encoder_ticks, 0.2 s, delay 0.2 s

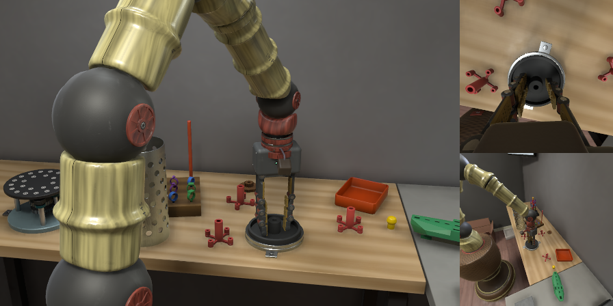R joints 38 10 24 101 0 45 -38, 442 -324 37, 1 -1 -100, 0 -100 0, 40. Torso joints 124. Base. Camera -527 -82 606, 91 -14 -38, -15 -99 0
2483,2158,2320,3200,2048,2556,1616,40,124,0,0,2048

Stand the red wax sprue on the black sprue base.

2454,2144,2297,3185,2054,2605,1636,40,124,0,0,2048
